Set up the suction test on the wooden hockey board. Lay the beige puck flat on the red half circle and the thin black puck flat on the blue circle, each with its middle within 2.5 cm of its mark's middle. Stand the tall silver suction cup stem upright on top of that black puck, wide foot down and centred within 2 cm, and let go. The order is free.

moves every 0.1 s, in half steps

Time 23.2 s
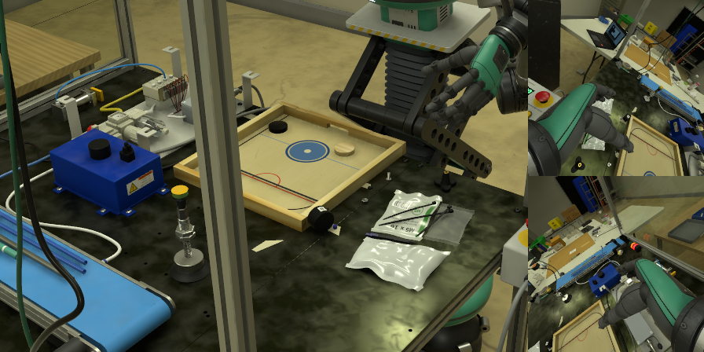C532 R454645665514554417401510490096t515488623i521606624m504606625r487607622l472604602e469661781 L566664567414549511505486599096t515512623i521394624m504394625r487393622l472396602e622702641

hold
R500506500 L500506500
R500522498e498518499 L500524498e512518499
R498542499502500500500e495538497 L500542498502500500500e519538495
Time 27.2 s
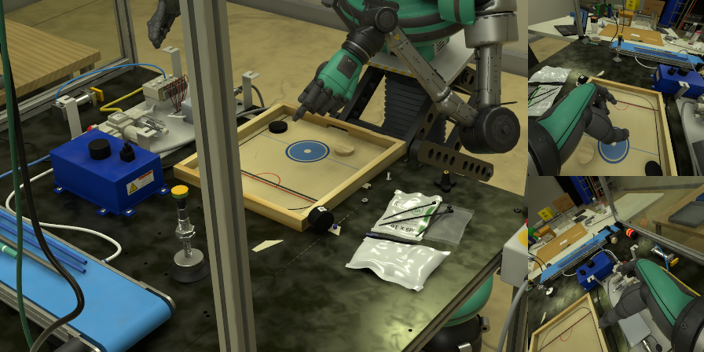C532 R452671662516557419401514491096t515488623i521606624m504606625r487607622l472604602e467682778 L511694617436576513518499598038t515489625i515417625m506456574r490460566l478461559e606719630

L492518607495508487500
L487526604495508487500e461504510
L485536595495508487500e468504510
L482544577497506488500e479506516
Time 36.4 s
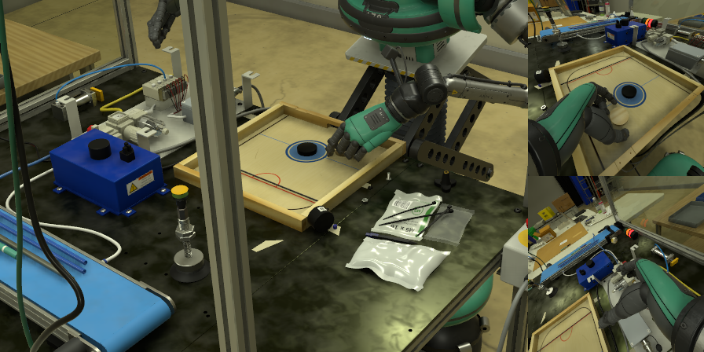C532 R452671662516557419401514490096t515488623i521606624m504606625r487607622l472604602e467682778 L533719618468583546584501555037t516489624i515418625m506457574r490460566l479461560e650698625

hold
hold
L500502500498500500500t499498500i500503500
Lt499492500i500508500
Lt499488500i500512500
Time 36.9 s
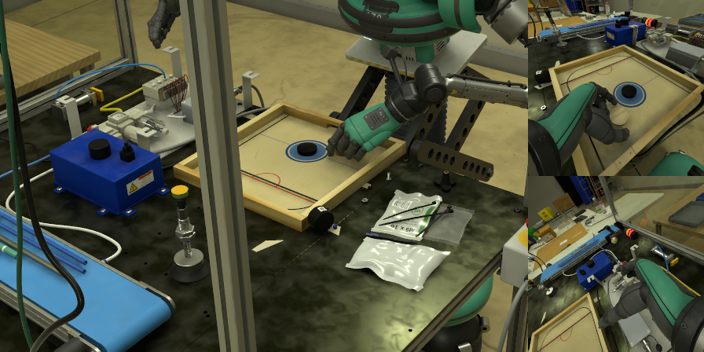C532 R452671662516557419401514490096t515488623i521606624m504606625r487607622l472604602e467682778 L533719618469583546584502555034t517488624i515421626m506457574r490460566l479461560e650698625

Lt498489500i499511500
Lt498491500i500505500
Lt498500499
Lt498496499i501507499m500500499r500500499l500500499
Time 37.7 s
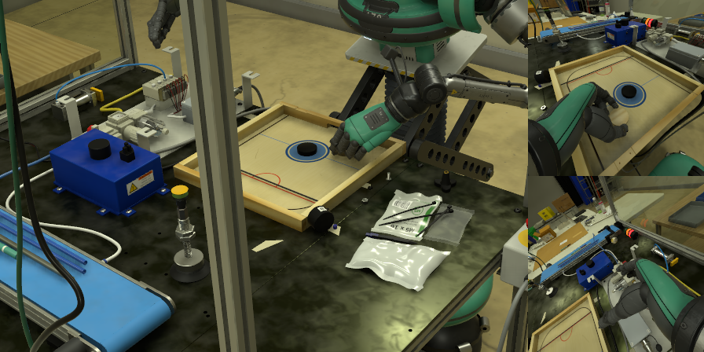C532 R452671662516557419401514490096t515488623i521606624m504606625r487607622l472604602e467682778 L533719618468583545584502555022t517481624i515430625m506457571r491460563l479461557e650698625

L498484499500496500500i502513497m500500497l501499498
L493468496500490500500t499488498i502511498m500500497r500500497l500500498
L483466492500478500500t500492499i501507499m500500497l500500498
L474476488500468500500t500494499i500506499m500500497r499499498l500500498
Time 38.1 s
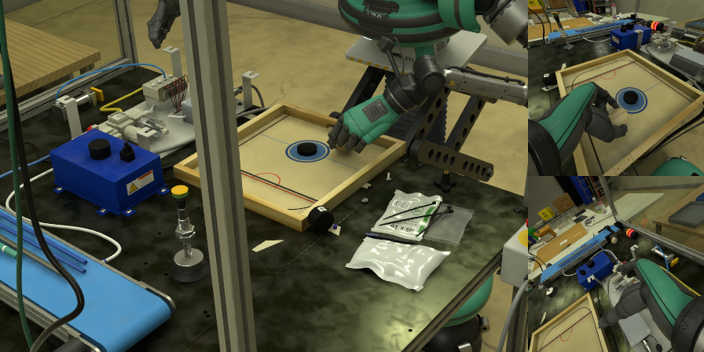C532 R452671662516557419401514490096t515488623i521606624m504606625r487607622l472604602e467682778 L531714617465583543579502562022t516480624i515430626m506457567r491460560l479460554e648699623

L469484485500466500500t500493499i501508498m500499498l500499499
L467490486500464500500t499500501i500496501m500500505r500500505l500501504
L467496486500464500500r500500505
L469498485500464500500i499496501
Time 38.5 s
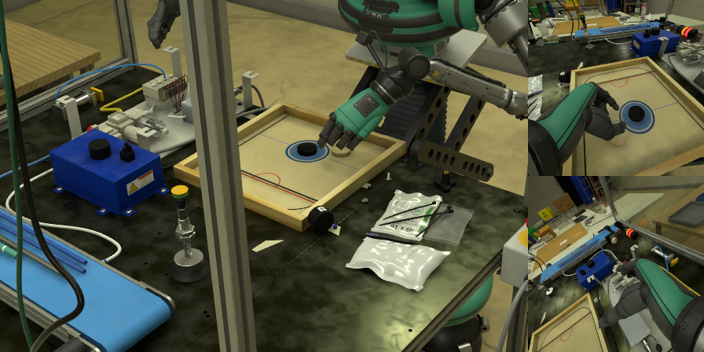C532 R452671662516557419401514491096t515488623i521606624m504606625r487607622l472604602e467682778 L524712613455583532560501580015t515475624i516433625m507457569r490460563l479461556e639706623

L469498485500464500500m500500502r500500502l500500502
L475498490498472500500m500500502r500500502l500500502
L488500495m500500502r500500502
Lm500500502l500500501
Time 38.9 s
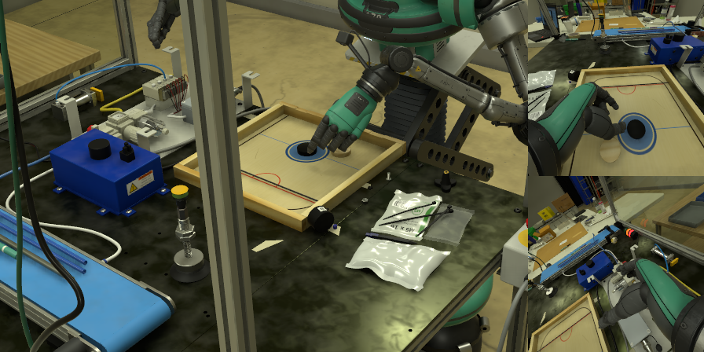C532 R452671662516557419401514491096t515488623i521606624m504606625r487607622l472604602e467682778 L519712610449583523543502590016t515475625i515431626m507457572r490460565l478461559e631711624

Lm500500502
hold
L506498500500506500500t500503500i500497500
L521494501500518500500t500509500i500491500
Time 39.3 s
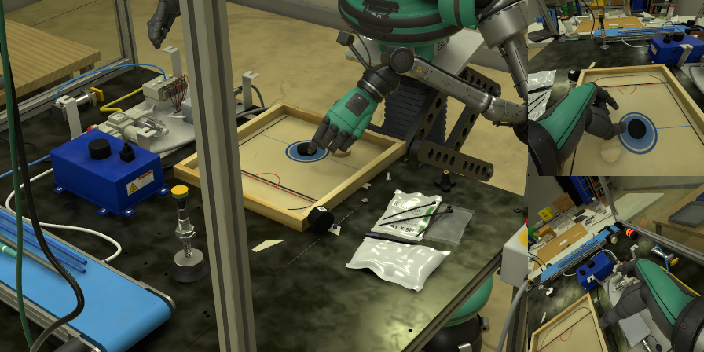C532 R452671662516557419401514490096t515488623i521606624m504606625r487607622l472604602e467682778 L519712610450583523545502589016t515476625i515431626m507457574r490460566l478461559e632711624

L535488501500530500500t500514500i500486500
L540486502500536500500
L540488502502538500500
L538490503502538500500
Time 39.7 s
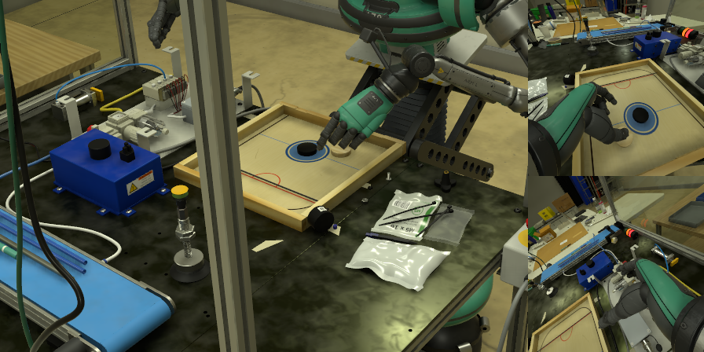C532 R452671662516557419401514490096t515488623i521606624m504606625r487607622l472604602e467682778 L528710611457583535565502576036t515489625i515417626m507457574r490460566l478461559e643702622

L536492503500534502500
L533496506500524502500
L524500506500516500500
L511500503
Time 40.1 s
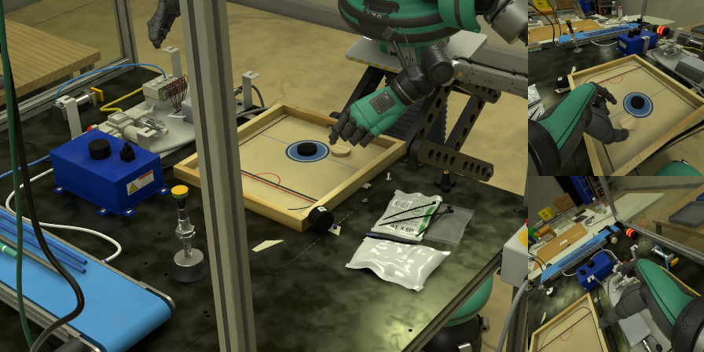C532 R452671662516557419402514490096t515488623i521606624m504606625r487607622l472604602e467682778 L534709613464583543579502562037t515489625i515417626m507457574r490460566l478461559e651696622

hold
hold
hold
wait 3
L496516507
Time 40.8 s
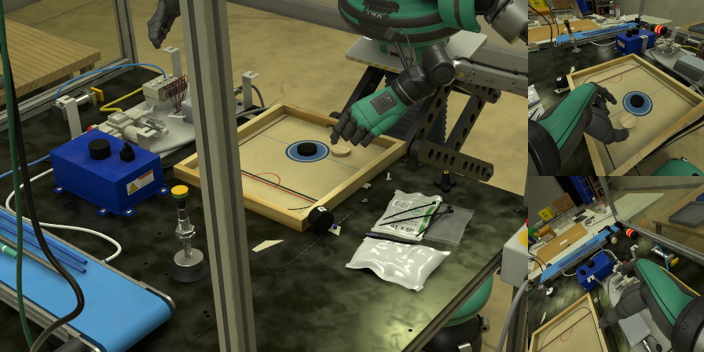C532 R452671662516557419401514490096t515488623i521606624m504606625r487607622l472604602e467682778 L535709613465583543579502561037t515489625i515417626m507457574r490460566l478461559e651696622

L489532515502500500500
L488538519
L488536518
L489530515
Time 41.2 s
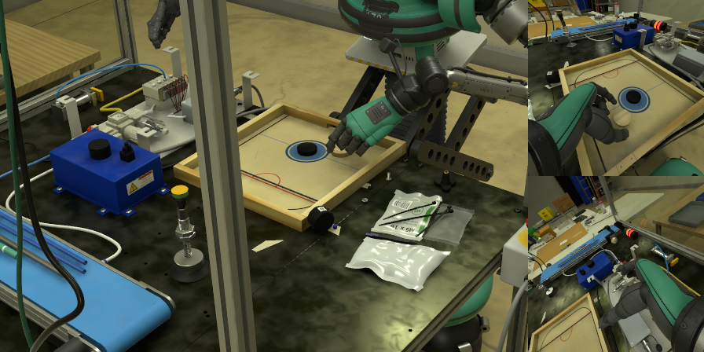C532 R452671662516557419401514491096t515488623i521606624m504606625r487607622l472604602e467682778 L532716616465583544579501561037t515489625i515417626m507457574r490460566l478461559e650699624

L492522510
L497512505
hold
hold
L500502500t499493500i500505500
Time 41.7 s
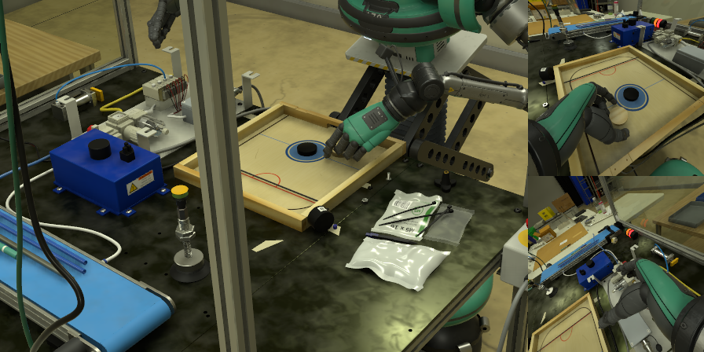C532 R452671662516557419401514490096t515488623i521606624m504606625r487607622l472604602e467682778 L531719618465583544579501561037t516489625i515417626m507457574r490460566l478461559e649700625

L500502500500500502500t499488500i500511500
Lt499487500i500512500
Lt498497500i500504500
Lt498495499i500506499r500500499
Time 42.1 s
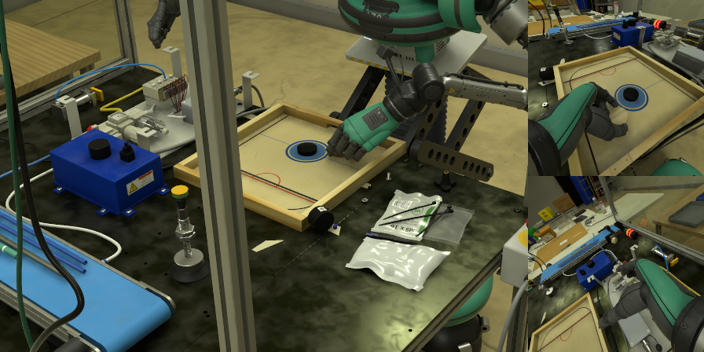C532 R452671662516557419401514490096t515488623i521606624m504606625r487607622l472604602e467682778 L531719618465582544579501561023t517480625i515427626m507457574r490460566l478461559e649700626

Lt498490498i501510498m500500497r500500497l501499498
Lt499487497i502513497
Lm500500497r500500497l501499497
Lt499486497i502513497m500500497r500500497
Lm500500497r500500497l500500498
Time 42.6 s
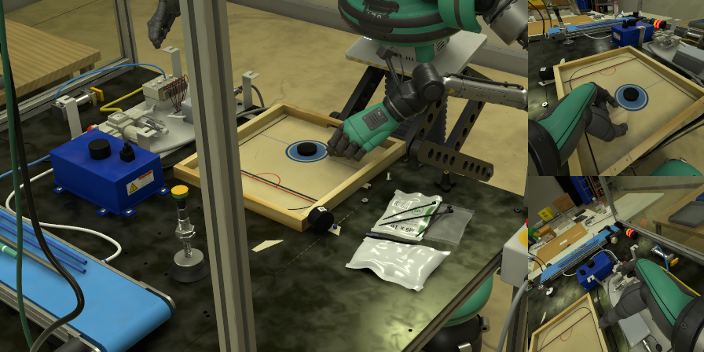C532 R452671662516557419401514490096t515488623i521606624m504606625r487607622l472604602e467682778 L531719618465582544579501561021t517479624i516428625m507457570r490460562l479460556e649700626

L500498500m500500497r500500497l500500498
L497482497500494500500
L490466494500488500500t499489498i500511498m500500497r500499497l500499498
L481466490500478500500t501493499i500507499m500500497l500499498
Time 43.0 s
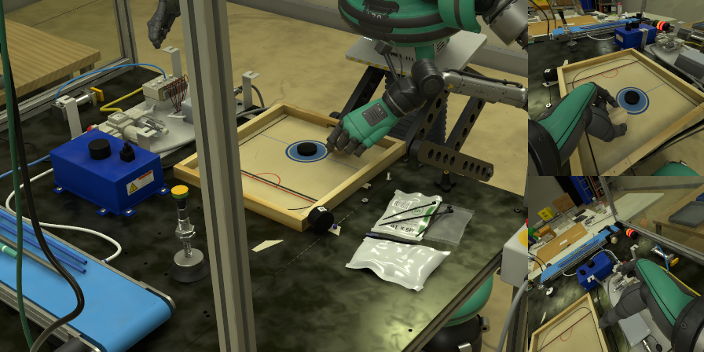C532 R452671662516557419401514490096t515488623i521606624m504606625r487607622l472604602e467682778 L530716617463582543576501565021t516479624i515428625m507457567r490460559l479459554e648701625

L472476488500468500500t501494499i500506499m500499498
L467486486500464500500r499499500
L467492484500462498500i501507499
L467496484500462498500i501506499
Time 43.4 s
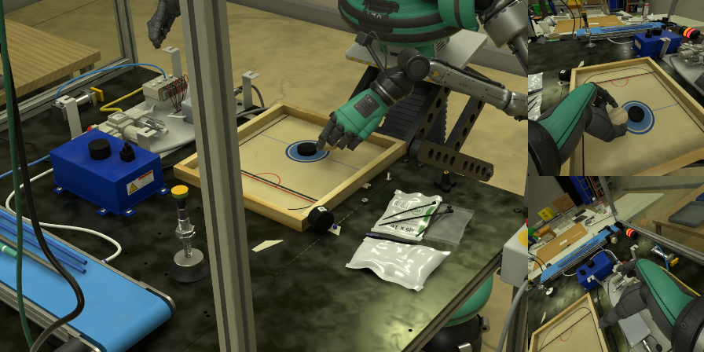C532 R452671662516557419401514491096t515488623i521606624m504606625r487607622l472604602e467682778 L524712613454583532558500582022t516479624i515428625m507456565r490458558l478459552e639707624

L465496486498464500500t500492499i501508499
L465498486498464500500t501491499i501509499
L467500484500462500500t501489498i501510498m500499499r500499499l500500499
L465500484500462500500t501488498i501512498
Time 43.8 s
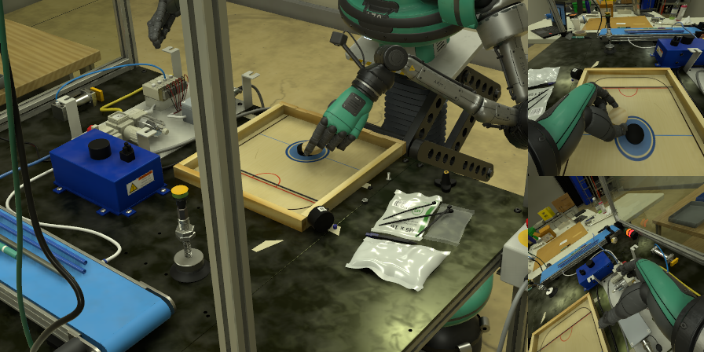C532 R452671662516557419401514491096t515488623i521606624m504606625r487607622l472604602e467682778 L516712609446583518533501594022t516479624i515428626m507456564r490458557l478459552e625714625

L465500486500462498500t500490498i501510498m500499499r500499498
L465500486500462498500t501488498i502511498m500500499
L465500484500464500500t501487497i502513497
L465500484500464500500
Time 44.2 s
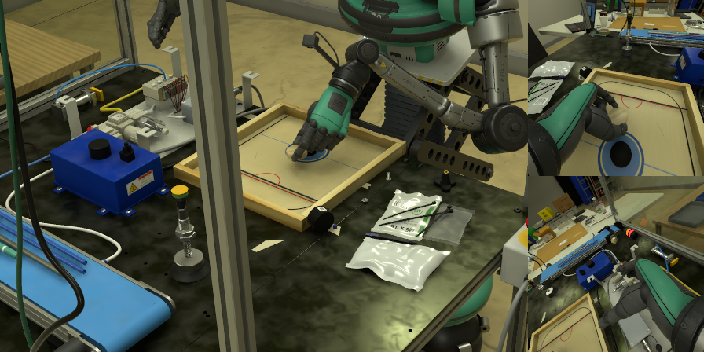C532 R452671662516557419401514491096t515488623i521606624m504606625r487607622l472604602e467682778 L509712606444583504509501600022t517479624i515428626m507455563r490457556l478459551e610718627

L465502484500462498500t501488498i502512498
L464504487500462498500t500489498i501510498e429496506
L464508487500464500500t500493499i500506499
L467518486500466500500t500494499i500506499m500500501r500500501
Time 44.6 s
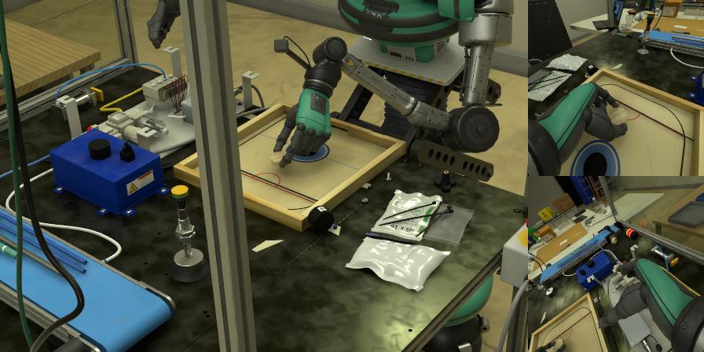C532 R452671662516557419401514491096t515488623i521606624m504606625r487607622l472604602e467682778 L501713601446583487478501598022t517479624i515428625m507455563r490457556l478459551e594718629

L472526488500468500500m500500502l501500501
L482528494500480500500r500501502
L493526498m500500502l501500502
L500516500
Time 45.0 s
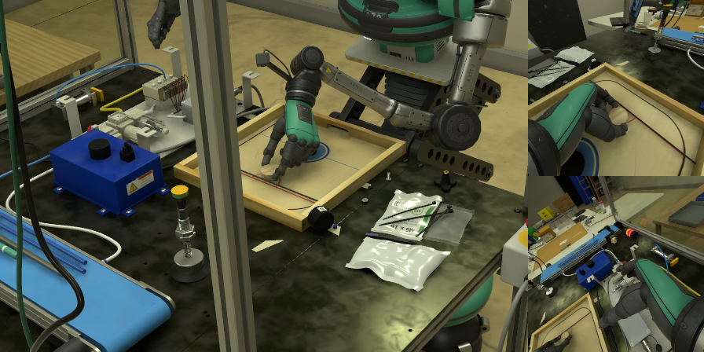C532 R452671662516557419401514491096t515488623i521606624m504606625r487607622l472604602e467682778 L497719599448583479464501593023t517479624i514428625m507455565r490458558l479459552e588718632

hold
Lt501492499i501507499
Lt501491498i501509498m500500499r500499499l500500499
Lt501492499i501507499
L500502500t500498500i500502500r500500499
L500500500501500498500t500501500i500499500m500500501r500501501l500500501
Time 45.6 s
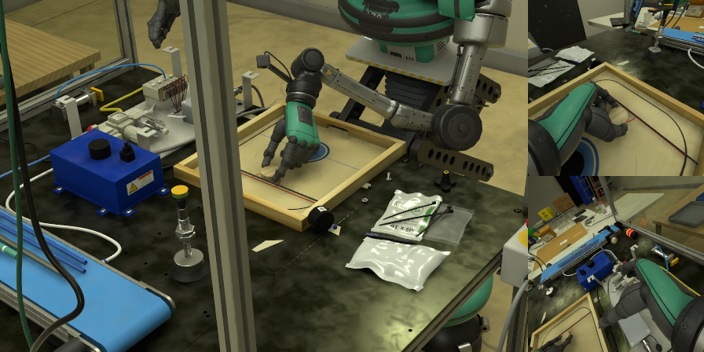C532 R452671662516557419401514490096t515488623i521606624m504606625r487607622l472604602e467682778 L497719599448583479464501593023t517480624i515428625m507455565r490458557l478459552e589718633

Lt500501500i500498500
Lt500502500i500498500
Lt500502500i500497500
Lt500505500i500493500m500500501r500500501l501500501
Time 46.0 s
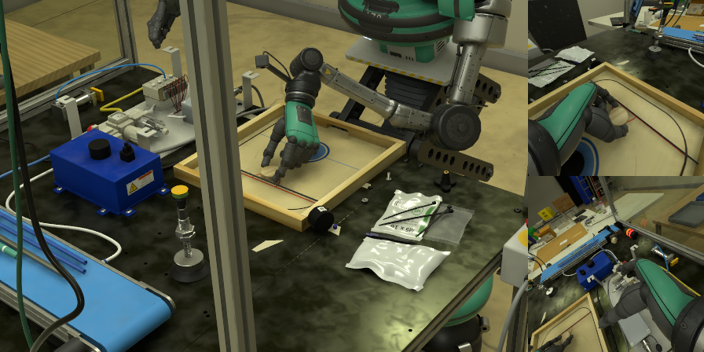C532 R452671662516557419401514490096t515488623i521606624m504606625r487607622l472604602e467682778 L497719599449583479464501593026t517482625i515426625m507455566r490459559l478459553e588718632

Lt499506500i500490500m500501504r500500502l500500502
Li500491500m500501505
Lt498503500i499494500m500500505r500500502l501502503
L500488498i500499500m500500504r500500502l501502503
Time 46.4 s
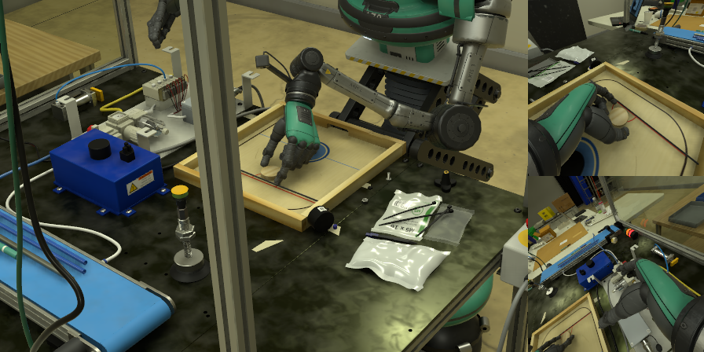C532 R452671662516557419401514490096t515488623i521606624m504606625r487607622l472604602e467682778 L497719599449583479464501593036t517487625i515416625m507456571r490459561l478459556e588718632

L499462494499500502500i500502500r500500502
L497440480497502505500i500503500m500500502r500500502l500500502
L491434455498504509500r500500502l500500502e484476469
L484440430497504511500t500499500r500500502e490472461
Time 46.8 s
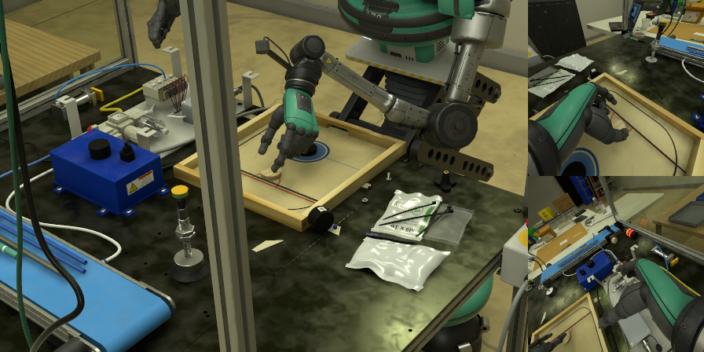C532 R452671662516557419401514490096t515488623i521606624m504606625r487607622l472604602e467682778 L496708594446581479465501594036t515489625i515418625m507456574r490459564l479461559e585715629

L482454414497504513500e501470456
L480466406496506516500r500501501e507472461
L479472402496506516500r500501501e506476467
L479474402496506516500e501476473
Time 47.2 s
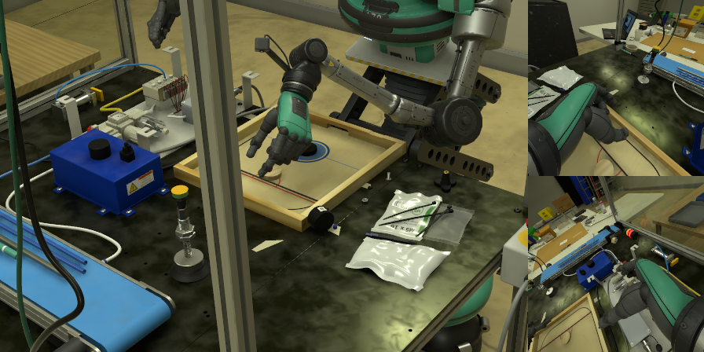C532 R452671662516557419401514490096t515488623i521606624m504606625r487607622l472604602e467682778 L491700575437575479468500595035t515488625i515418625m507456574r490459565l479461559e585709621

L479474402496506516500e498476476
L479476402494504516500e494474477
L479478400494504516500e492472477
L477480401496504516500e486468477
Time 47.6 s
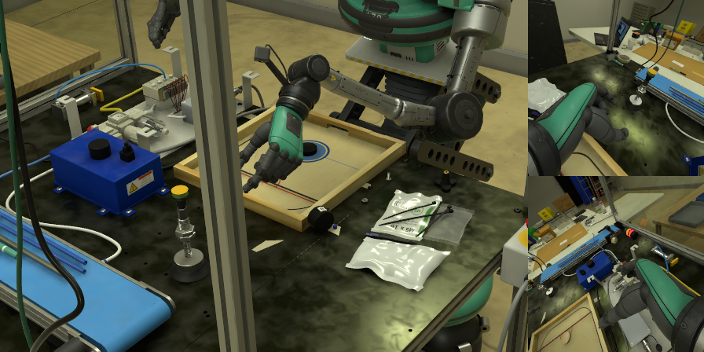C532 R452671662516557419401514491096t515488623i521606624m504606625r487607622l472604602e467682778 L486695554429567480472499596035t515488625i515418625m507456574r490460566l479461559e583703615

L471482404496506516500e480464478
L467490411496504516500e478458479
L463498427495502512500e475456484
L463506445496502509500
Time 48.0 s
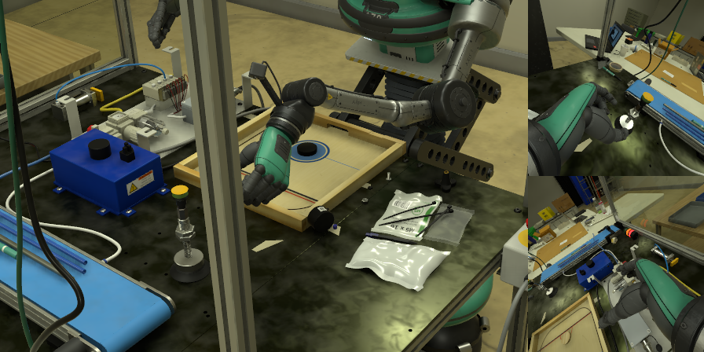C532 R452671662516557419401514491096t515488623i521606624m504606625r487607622l472604602e467682778 L479692535422559481476499597035t515488625i515418625m507456574r490460566l479461560e578693611

L469514469
L478514485499500502500
hold
hold
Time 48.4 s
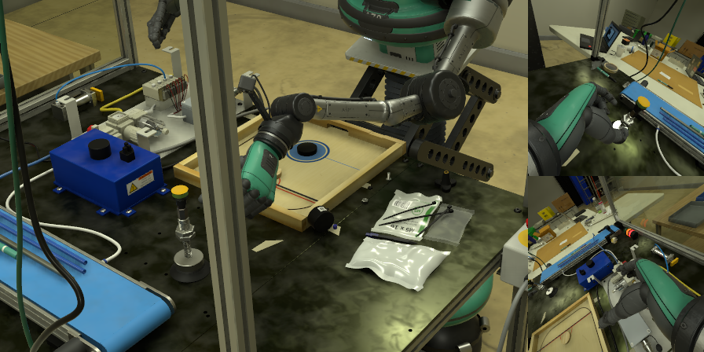C532 R452671662516557419401514491096t515488623i521606624m504606625r487607622l472604602e467682778 L473694530420557481477500597035t515488625i515418625m507456574r490460566l479461560e574689611

hold
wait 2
L500500500
hold
hold
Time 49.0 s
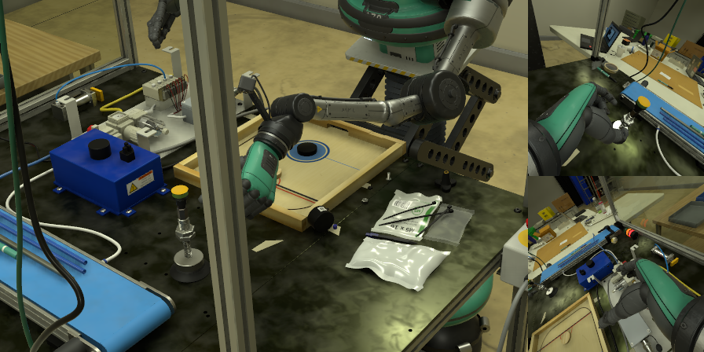C532 R452671662516557419401514490096t515488623i521606624m504606625r487607622l472604602e467682778 L474695530420557481476500597035t515488625i515418625m507456574r490460566l479461560e574690611

L487512497t500499500i500502500
L474524494t500497500i500504500
L466530494t501492499i501508499m500500498r500500498l500500498
L466526494t500498500i500502500m500501500r500500501l501500500
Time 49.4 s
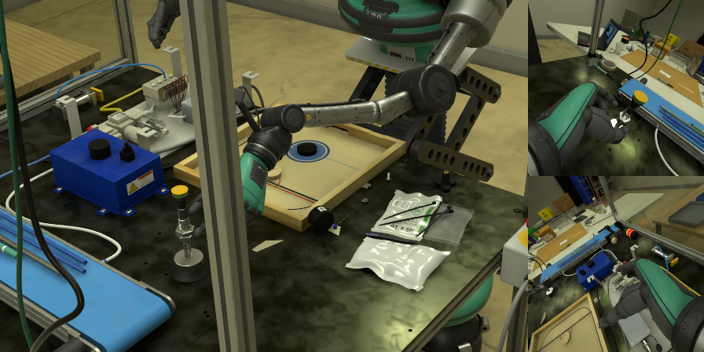C532 R452671662516557419401514491096t515488623i521606624m504606625r487607622l472604602e467682778 L468700529420557481477499597027t515483624i515424625m507456573r490460565l479461559e569687612

L470522495t500501500i500498500r500500501l500500501
L478514495l500500501
L489506497t500502500
hold
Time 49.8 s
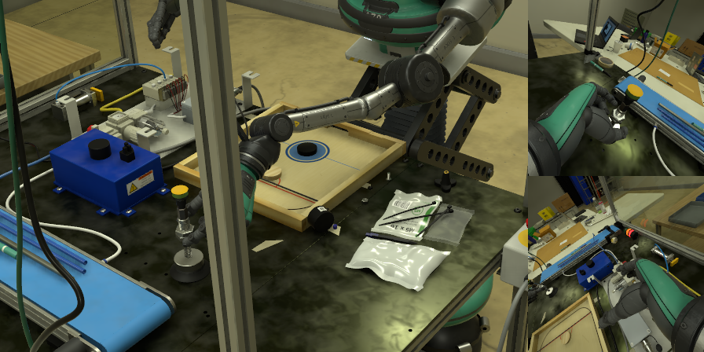C532 R452671662516557419401514491096t515488623i521606624m504606625r487607622l472604602e467682778 L464702528420557481477500597031t515485624i515421625m507457574r490460566l478461560e564682614

hold
L502500501
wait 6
L500498500
hold
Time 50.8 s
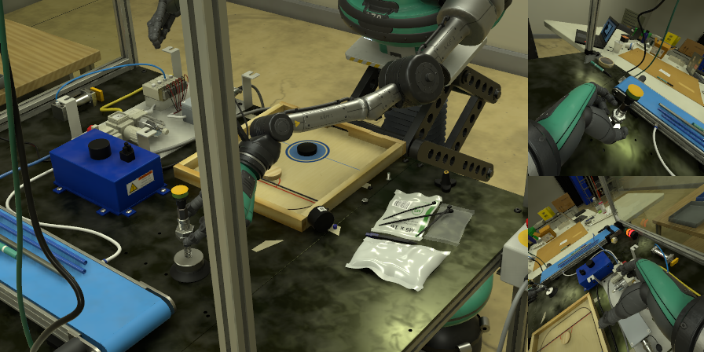C532 R452671662516557419402514490096t515488623i521606624m504606625r487607622l472604602e467682778 L464702528420557481476500597032t515486624i515421625m507457574r490460566l478461560e564682614

hold
hold
L502498500498500500500t500494500i500505500
Lt500488500i500511500
Lt500488500i500512500
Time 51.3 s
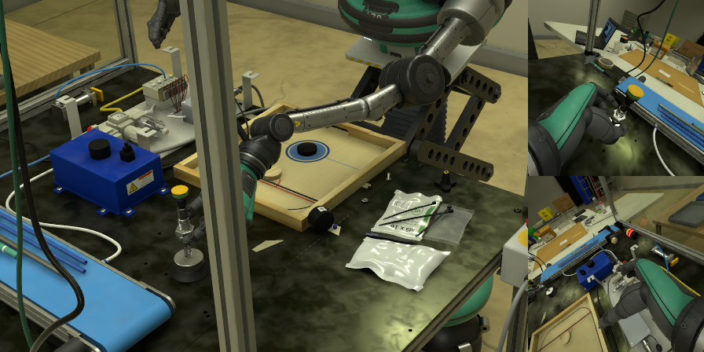C532 R452671662516557419401514490096t515488623i521606624m504606625r487607622l472604602e467682778 L464702528420557480476500597020t515478624i515428625m507457574r490460566l478461560e564682614

Lt500489500i500512500
Lt500498499i500503499
L500500500t500492497i501508497m500499498r500500498l500500498
Lt502483495i503516495m500500497r500500497l501500497
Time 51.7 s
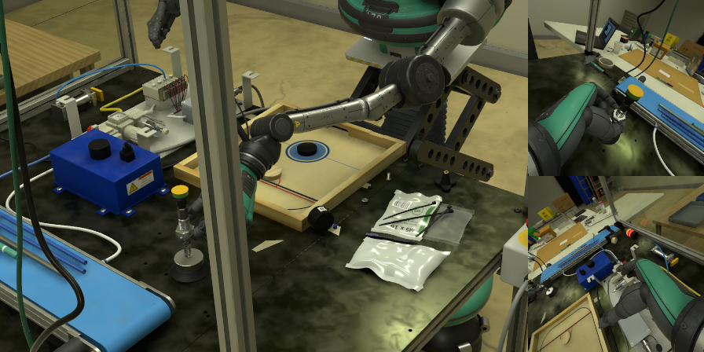C532 R452671662516557419401514490096t515488623i521606624m504606625r487607622l472604602e467682778 L464702528420557480476500597013t515473624i515434624m507456573r490460565l478461559e564682614

Lt502479494i503520494m500500497r500500497
Li503519494m500500497r500500497l501499497
Lt502479493i503520493m500500497r500500497
Lm500500497r500500497l500500498
